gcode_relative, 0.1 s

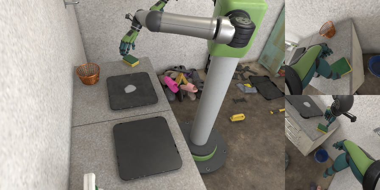R 439 -262 171, -1 0 -100, 77 64 -1, 96, tips 15 -12 123, 21 106 124, 4 106 125, -13 107 122, -28 104 102. L 590 -10 89, 0 0 -100, -58 -81 0, 81, tips 15 1 124, 21 -95 125, 4 -95 125, -12 -96 122, -28 -96 107. Camera 316 1058 763, 12 -71 -70, -99 -16 -1

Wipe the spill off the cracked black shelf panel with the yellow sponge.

T2 G91 G1 X0.4 Y0.2 Z-7.3 A-0.3 B-0.5 C0.7 S80.6
